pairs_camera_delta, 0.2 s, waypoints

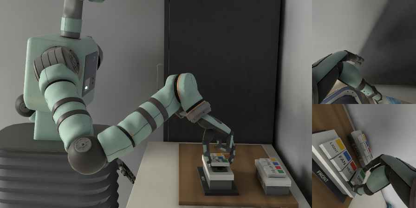R 160 139 1114, -1 99 -14, 100 1 2, 25, tips 13 13 105, 13 65 106, 6 38 53. L -105 288 1751, 59 63 -51, -34 -38 -86, 81, tips 13 10 103, 18 -89 104, 3 -89 105. Base. Camera 1301, 0 -98 -20

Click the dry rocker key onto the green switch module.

R: position x=+0 y=+1 z=+0 rotation rx=+0.1 ry=-0.2 rz=-0.4 grip=-15 thumb thumb_x=+1 thumb_y=+9 thumb_z=-1 index index_x=+1 index_y=-10 index_z=-1 middle middle_x=+0 middle_y=-1 middle_z=+1 | L: rotation rx=+0.0 ry=+0.0 rz=-0.1 | base forward=+0 left=+0 turn_left=+0.0
